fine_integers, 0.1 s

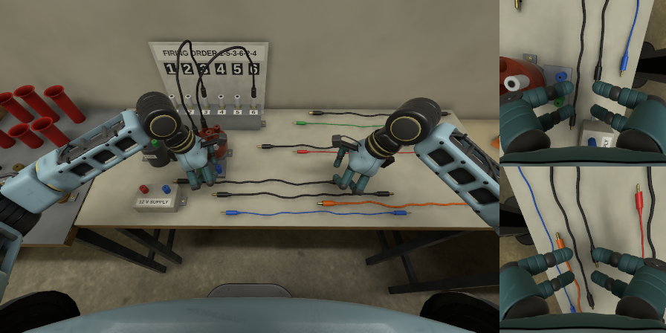R 412 -235 81, 6 23 -97, 97 -25 0, 22, tips 19 -19 109, 19 19 109, -19 19 109, -19 -19 109. L 423 104 79, 4 -28 -96, -99 -12 0, 21, tips 19 19 109, 19 -18 109, -19 -19 109, -19 18 109. Base. Head 0 57. Camera 123 0 571, 54 0 -84, 0 -100 0
41193,-23521,8086,-23526,-18320,-2918,2187,1854,-1903,10937,1857,1904,10885,-1857,1852,10923,-1857,-1904,10913,42308,10419,7912,21964,-19485,3204,2064,1855,1854,10895,1857,-1830,10901,-1857,-1894,10895,-1857,1824,10902,0,0,0,16,9931

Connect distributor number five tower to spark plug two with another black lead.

40137,-29395,5731,-22829,-20486,-1177,2232,1855,-1983,10953,1857,1938,10910,-1857,1848,10939,-1857,-1946,10932,40228,6519,6007,22275,-21015,1323,2055,1855,1843,10890,1857,-1912,10904,-1857,-1926,10883,-1857,1870,10901,10,-18,0,-5,9931
